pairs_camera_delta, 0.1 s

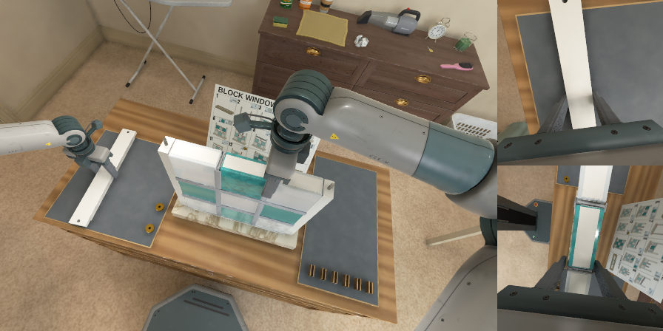R 52 32 569, -10 48 87, 24 -84 49, 67. L -540 26 905, -10 48 87, 98 21 0, 57. Base. Camera 878, 10 -48 -87

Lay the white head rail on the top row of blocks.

R: position x=+3 y=-15 z=-27 rotation rx=+0.1 ry=-0.1 rz=+0.1 | L: position x=+1 y=-3 z=-5 grip=-10 | base forward=+0 left=+0 turn_left=+0.0
